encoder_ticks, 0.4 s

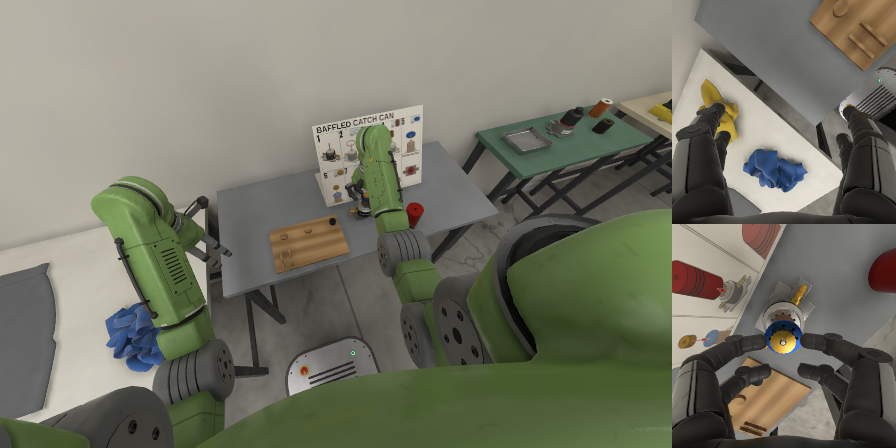R joints 9 6 56 46 127 139 -96, 561 -271 91, 0 0 -100, -82 -57 0, 32, tips 18 -24 131, 18 24 131, -18 22 130, -18 -22 131. L joints 5 -28 81 76 117 151 150, 483 235 196, 26 3 -97, -76 -61 -22, 126, tips 18 74 147, 18 -74 147, -18 -74 147, -18 74 147. Torso joints 760. Base. Head -17 57. Camera 100 -21 743, 51 -16 -84, -30 -95 0
2148,2119,2685,2571,3494,3627,953,32,18,-24,131,18,24,131,-18,22,130,-18,-22,131,2108,1733,2968,2912,3377,3771,3749,126,18,74,147,18,-74,147,-18,-74,147,-18,74,147,760,0,0,2048,1849,2702

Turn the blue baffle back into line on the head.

2168,2071,2797,2474,3537,3563,358,17,18,-21,130,18,21,130,-18,19,130,-18,-18,131,2108,1733,2968,2912,3378,3771,3750,126,18,74,147,18,-74,147,-18,-74,147,-18,74,147,760,0,0,2048,1849,2702
